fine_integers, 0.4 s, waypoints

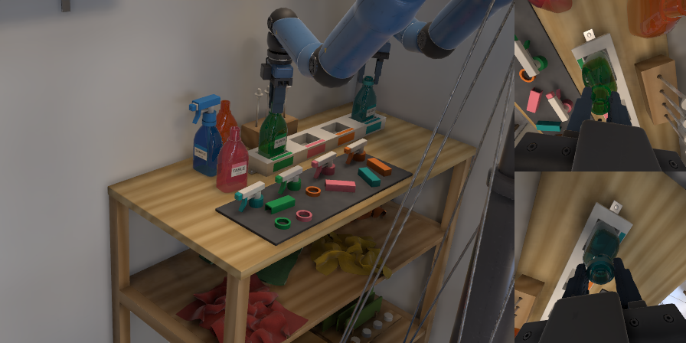R 581 -483 168, 0 0 -100, -78 -62 0, 37. L 585 -64 174, 0 0 -100, 84 -54 0, 25. Base. Camera -515 1230 828, 59 -67 -45, -72 -69 7
58072,-48326,16753,-28272,13600,-1,3707,58473,-6392,17405,-27552,-15084,41,2507,0,0,0

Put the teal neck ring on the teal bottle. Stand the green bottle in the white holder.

58087,-48321,15787,-28272,13601,-3,5211,58494,-6375,16299,-27568,-15092,22,4002,8,-10,-2
